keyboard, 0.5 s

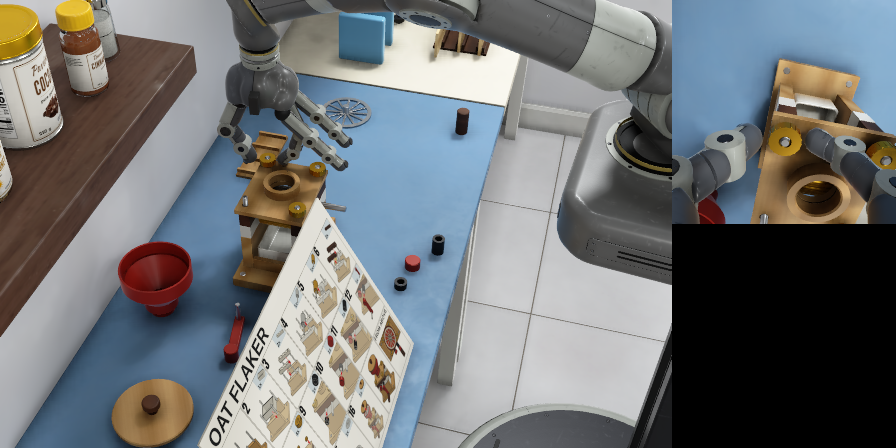R -119 928 1195, 0 100 0, 99 0 -13, 33, tips 0 -29 176, 30 125 157, 0 27 178, -30 125 157. Base. Camera 1098, 0 67 74, 100 1 0

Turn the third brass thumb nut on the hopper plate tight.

> x26 thumb 0 10 -1 middle 0 -9 -1
